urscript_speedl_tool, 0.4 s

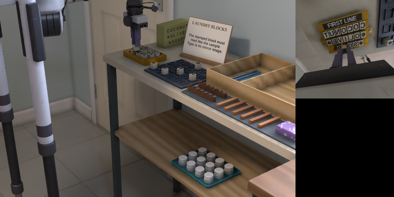R -58 619 1924, 1 100 -1, 57 -1 -82, 15. Base. Camera 690, -1 41 91, 100 2 0

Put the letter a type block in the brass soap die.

speedl(in_tool([0.000, -0.001, 0.046, 0.02, 0.00, -0.02]), a=5)
rq_move(255)
set_base([0.000, 0.000, 0.000])
